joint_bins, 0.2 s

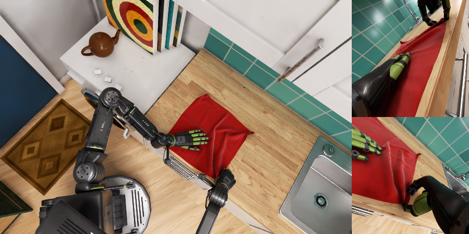R joints 90 -4 -88 51 -105 55 -159, 620 129 926, 3 1 -100, 79 61 3, 32, tips 17 23 125, 23 70 126, 7 70 125, -10 40 66, -21 40 59. L joints 102 75 -124 122 17 -45 86, 503 322 863, 34 2 -94, -94 -1 -34, 30, tips 55 -104 74, 27 -144 97, 5 -154 101, -18 -144 97, -40 -123 85. Torso joints 352. Camera 279 129 2083, 14 28 -95, 98 -14 10

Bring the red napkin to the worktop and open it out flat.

128 131 129 128 130 128 124 90 127 128 128 128 128 128 128 128 128 128 128 128 128 128 128 128 128 128 128 128 128 128 73 128 128 128 128 127 127 128 128 128 128 128 128 128 128 128 128
